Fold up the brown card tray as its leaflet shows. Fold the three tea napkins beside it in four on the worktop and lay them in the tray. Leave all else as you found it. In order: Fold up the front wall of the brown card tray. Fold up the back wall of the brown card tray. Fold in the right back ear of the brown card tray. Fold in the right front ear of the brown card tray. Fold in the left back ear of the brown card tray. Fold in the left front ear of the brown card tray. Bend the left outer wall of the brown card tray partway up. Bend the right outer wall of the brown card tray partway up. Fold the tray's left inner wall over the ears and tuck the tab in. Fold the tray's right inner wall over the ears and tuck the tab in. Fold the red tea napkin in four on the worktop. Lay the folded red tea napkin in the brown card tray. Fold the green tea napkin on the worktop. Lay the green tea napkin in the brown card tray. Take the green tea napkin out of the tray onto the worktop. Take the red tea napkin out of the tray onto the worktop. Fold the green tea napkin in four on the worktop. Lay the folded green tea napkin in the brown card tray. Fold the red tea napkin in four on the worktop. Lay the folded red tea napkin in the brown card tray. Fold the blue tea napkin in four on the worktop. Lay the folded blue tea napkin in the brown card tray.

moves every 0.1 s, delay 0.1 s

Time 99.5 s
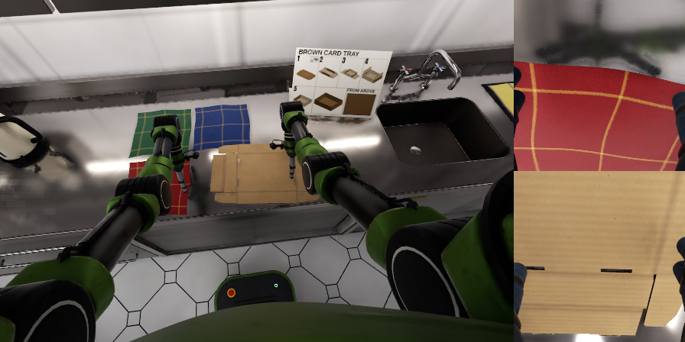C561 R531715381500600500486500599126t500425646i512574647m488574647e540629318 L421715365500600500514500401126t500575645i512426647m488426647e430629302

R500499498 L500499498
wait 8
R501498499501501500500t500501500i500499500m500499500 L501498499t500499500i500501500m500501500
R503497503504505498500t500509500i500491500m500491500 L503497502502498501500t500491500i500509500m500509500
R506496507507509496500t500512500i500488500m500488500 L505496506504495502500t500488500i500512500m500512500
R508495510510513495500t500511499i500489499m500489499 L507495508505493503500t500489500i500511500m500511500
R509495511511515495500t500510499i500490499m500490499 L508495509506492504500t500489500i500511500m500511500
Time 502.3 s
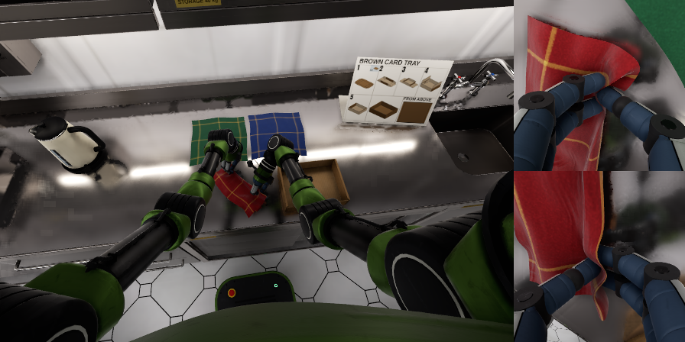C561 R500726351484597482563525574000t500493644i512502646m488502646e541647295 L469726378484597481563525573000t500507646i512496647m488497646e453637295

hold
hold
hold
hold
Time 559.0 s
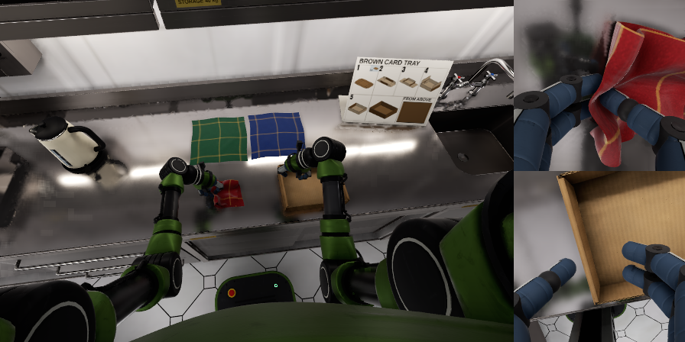C561 R533696356500598517600500499040t500471645i512528646m488528647e552656261 L453726350513599502598487515000t500510642i512494645m488494645e440653262

L496499498500499501500t500511502i500487501m500487501
L496498498500499502500t500503500i500495500m500495500
L496498499499500503500
L496498499499500504500
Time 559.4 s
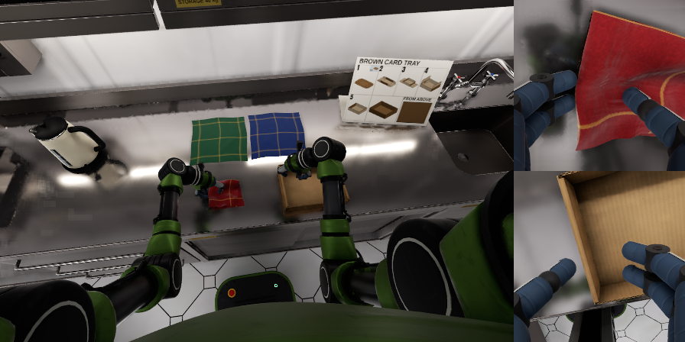C561 R533696356500598517600500499040t500471645i512528646m488528647e552656261 L452726349513599502598487516040t500529646i512472647m488472647e440653262

L496499499
L495499498500500503500
L494499498500500503500
L494497498500500504500
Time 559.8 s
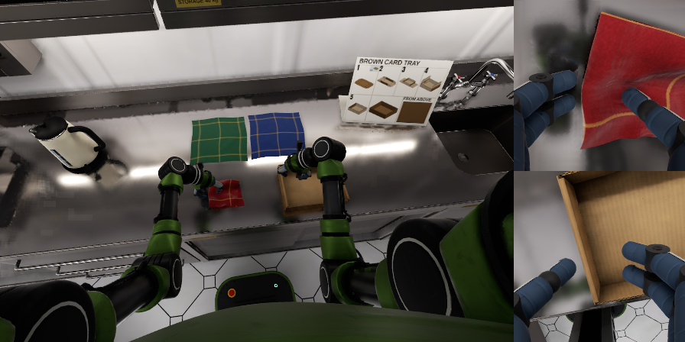C561 R533696356500598517600500499040t500471645i512528646m488528647e552656261 L450726349509600501598491516040t500529645i512472647m488472646e440653262

L494496498
L495493498500500503500
L495490498499500503500
L496483498499500504500
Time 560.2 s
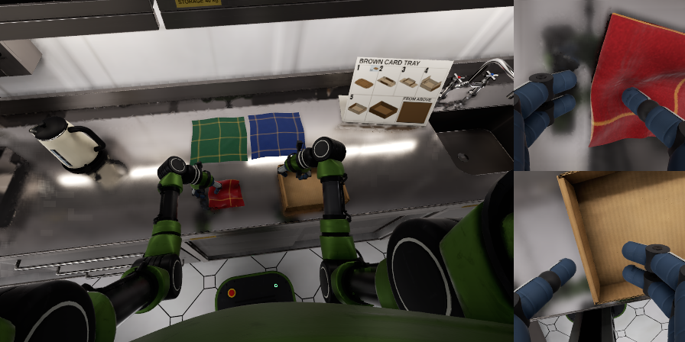C561 R533696356500598517600500499040t500471645i512528646m488528647e552656261 L448725349506600501599494516040t500529645i512472647m488472646e440653261

L497477499
L499470504500500504500
L502464509
L507461514
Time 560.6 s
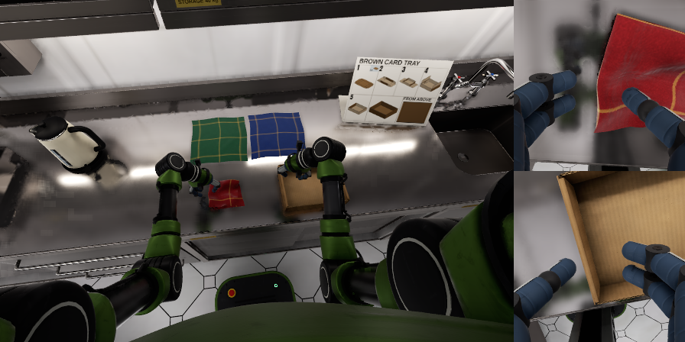C561 R533696356500598517600500499040t500471645i512528646m488528647e552656260 L447719349502600500599498516040t500529645i512472647m488472646e440654260

L513460517
L520465516
L524470515
L520480509
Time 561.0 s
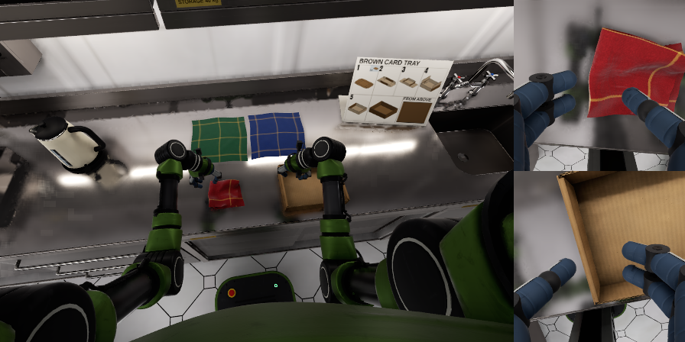C561 R533696356500598517600500499040t500471645i512528646m488528647e552656261 L450708354500600501599500516040t500529645i512472647m488472646e441653264

hold
L505495501500500500500
hold
hold
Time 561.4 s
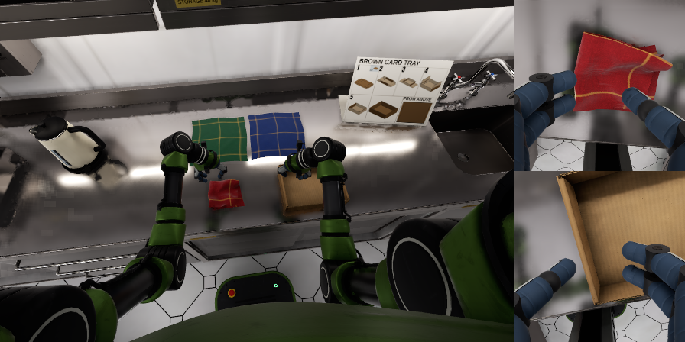C561 R534699357500598517600500498040t500471645i512528646m488528647e552659262 L456705359500600501599500515040t500529645i512472647m488472646e441655269

hold
R491499499 L491500500501500500500t500505500i500496500m500496500
R482499498499499500500 L482499502t500513500i500487500m500488500
R474500497498499500500 L473499503502500501500t500520500i500479500m500480500
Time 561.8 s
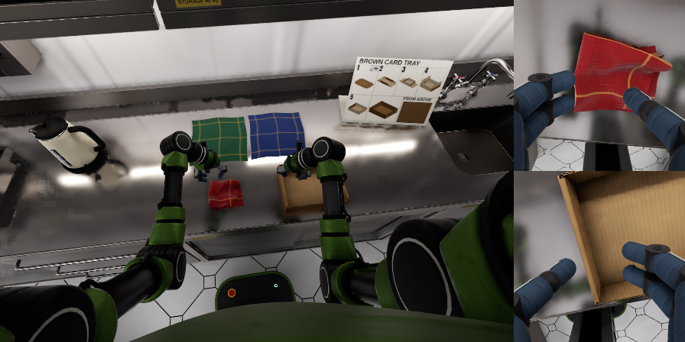C561 R532696356500598517600500499040t500471645i512528646m488528647e552656260 L454703357500600501599500516045t500532645i512470647m488470646e442652267

R469500497497498500500 L470499504503500501500t500525500i500475500m500475500
R467500497497498500500 L467499504504500501500i500481500m500481500
R465500497497498500500 L467499505504500501500
R464501496497498500500 L465499505504500501500
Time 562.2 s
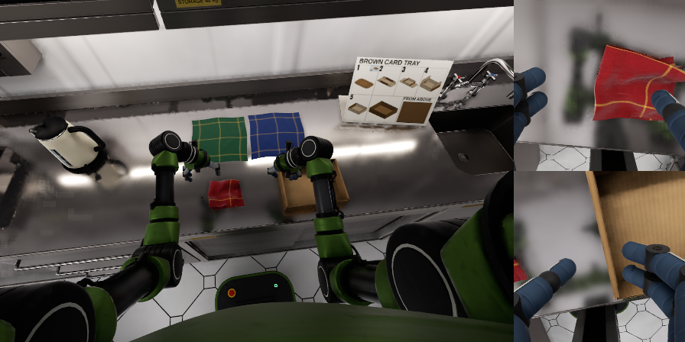C561 R523696355500599514600500500040t500471645i512528646m488528647e552656262 L445703358499600504599500516096t500557646i512444647m488444647e440652267

R462502496497498500500 L465499506504500501500
R460502496497498500500 L464499507504500501500
R457503496497498500500 L464499508504500501500
R454503496497498500500 L465499508505500501500
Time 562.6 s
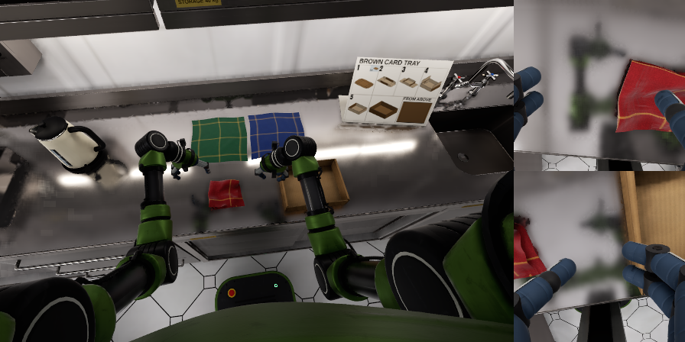C561 R511697354500599511600499503040t500471645i512528646m488528647e550656265 L434702360499600508599500516099t500559646i512442647m488442647e437651268

R452504496497498501500 L467499509505500501500
R451504496497498501500 L470500510505500501500
R450505496497497501500 L472500511505500501500
R448506496497497500500 L475500512506501501500
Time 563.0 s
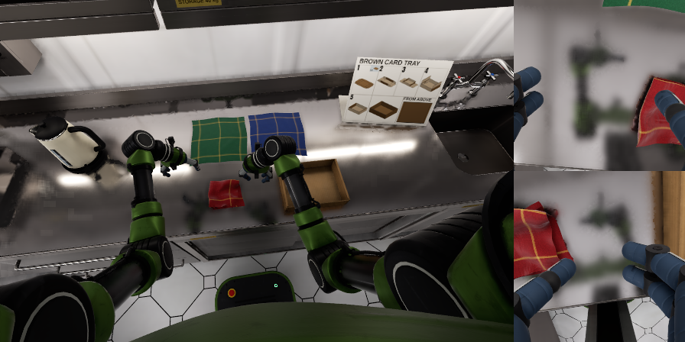C561 R496698353500600508600500505040t500471645i512528646m488528647e547655269 L424703364498599513599500516099t500559646i512442647m488442647e434650270

R447507496497497500500 L476500512506501501500
R444509496497498500500 L477501512506501501500
R443511495497497499500 L477501512506500501500
R442512496497497499500 L479502512506500501500
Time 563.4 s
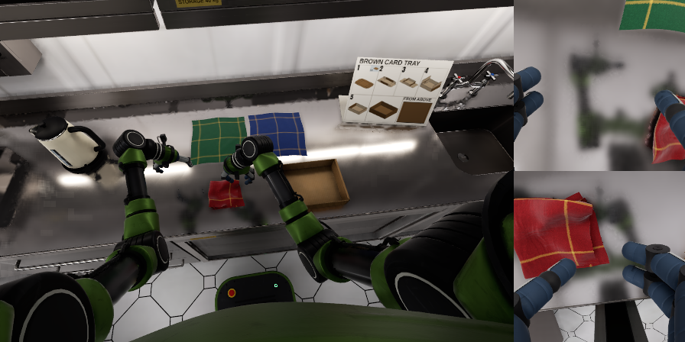C561 R479701352500600504600499508040t500471645i512528646m488528647e541653275 L416703368497598519599500515099t500559646i512442647m488442647e431649273

R444514496498497499500 L481503512506500501500
R448515496498498499500 L482503512506501501500
R454516496499498499500 L484503511506501501500
R463516496499499499500 L486503511505501501500
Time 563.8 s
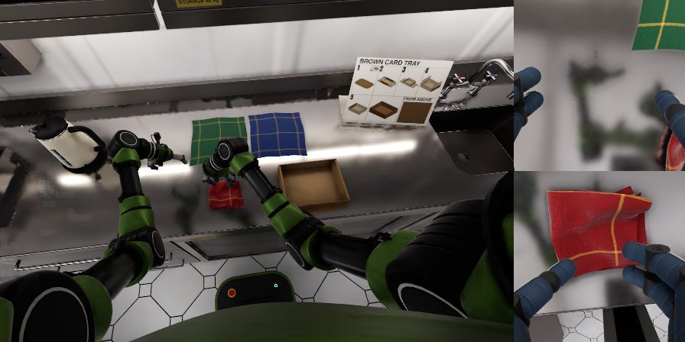C561 R462706351502600501599497511040t500471645i512528646m488528647e533650282 L410704372497597525599500514099t500559646i512442647m488442647e428647275

R471515496499499499500 L488503510505501501500
R479514497 L491503510504501501500
R485513498 L492503509504500501500
R490513498 L494503508504500501500
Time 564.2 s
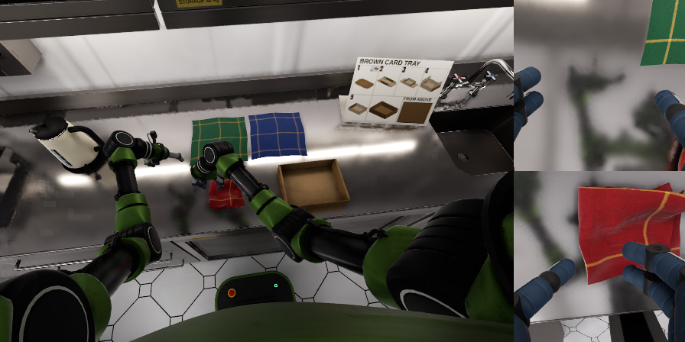C561 R453711350504600500599496512040t500471645i512528646m488528647e526647286 L406705375496595530599500513099t500559646i512442647m488442647e426646277

R493512498501500500500 L495503507504501501500
R495512498 L497502507504501501500
R496512498 L497502507504501501500
R497512498 L498502507
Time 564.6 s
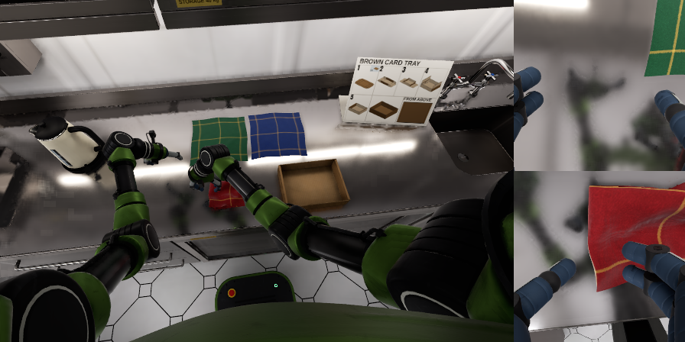C561 R450715349504600501599496512040t500471645i512528646m488528647e523646287 L404707378495594534599500513099t500559646i512442647m488442647e425645278

R499511498500500500500 L499502506503500500500
L500501504
R501503499
R501501499 L501500500
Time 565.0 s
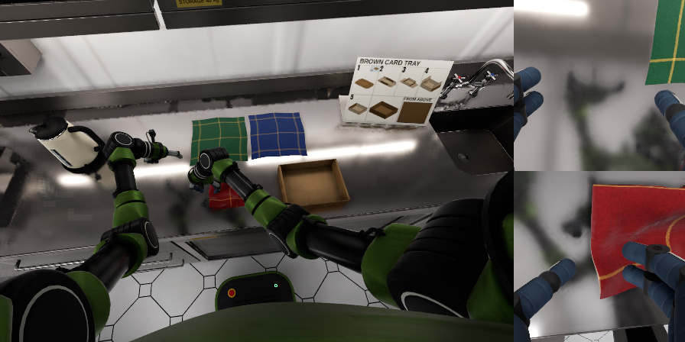C561 R449718349505600501599495512040t500471645i512528646m488528647e522645288 L403707380495593536599500512099t500559646i512442647m488442647e425644279

hold
L501499499
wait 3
R502499499 L502499499
L503498499
R503499499
hold
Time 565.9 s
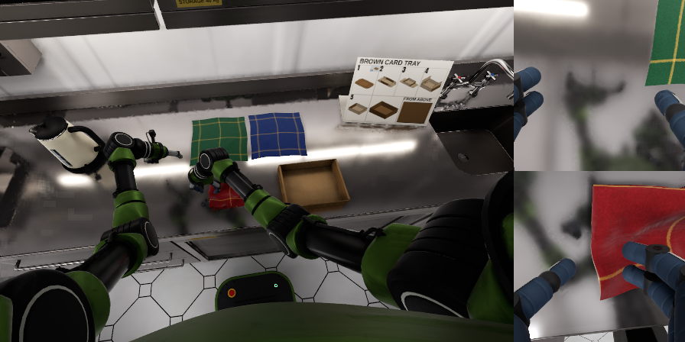C561 R449719349504600501599495512040t500471645i512528646m488528647e522645288 L403708380496593537599500513099t500559646i512442647m488442647e425644279

hold
hold
hold
R501502499
R501506499
